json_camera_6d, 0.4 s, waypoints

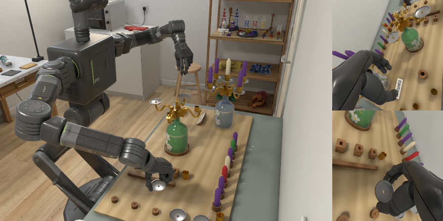R -25 257 1010, 2 88 48, 77 -32 55, 49, tips 15 12 124, 24 75 126, 7 76 125, -10 40 60, -21 40 54. L 75 -202 1448, 2 88 48, -33 -45 83, 47, tips 14 -16 124, 24 -78 125, 6 -77 125, -10 -40 66, -21 -39 60. Base. Camera 1571, -2 -88 -48
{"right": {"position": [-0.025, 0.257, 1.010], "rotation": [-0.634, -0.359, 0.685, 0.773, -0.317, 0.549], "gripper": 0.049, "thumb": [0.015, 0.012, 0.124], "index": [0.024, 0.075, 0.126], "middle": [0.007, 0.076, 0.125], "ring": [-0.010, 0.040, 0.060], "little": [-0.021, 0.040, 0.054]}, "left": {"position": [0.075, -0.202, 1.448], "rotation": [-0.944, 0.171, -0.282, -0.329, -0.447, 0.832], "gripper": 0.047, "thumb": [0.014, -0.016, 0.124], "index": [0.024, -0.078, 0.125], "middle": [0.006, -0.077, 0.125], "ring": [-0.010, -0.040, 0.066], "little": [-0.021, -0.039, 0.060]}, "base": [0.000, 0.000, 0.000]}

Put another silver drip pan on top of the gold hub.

{"right": {"position": [0.003, 0.133, 1.054], "rotation": [-0.634, -0.361, 0.684, 0.773, -0.317, 0.550], "gripper": 0.034, "thumb": [0.016, 0.025, 0.123], "index": [0.024, 0.068, 0.125], "middle": [0.007, 0.071, 0.124], "ring": [-0.010, 0.041, 0.056], "little": [-0.021, 0.041, 0.052]}, "left": {"position": [0.075, -0.203, 1.448], "rotation": [-0.944, 0.171, -0.282, -0.329, -0.446, 0.832], "gripper": 0.046, "thumb": [0.014, -0.016, 0.124], "index": [0.024, -0.078, 0.125], "middle": [0.006, -0.078, 0.125], "ring": [-0.010, -0.041, 0.066], "little": [-0.021, -0.039, 0.060]}, "base": [0.000, 0.000, 0.000]}
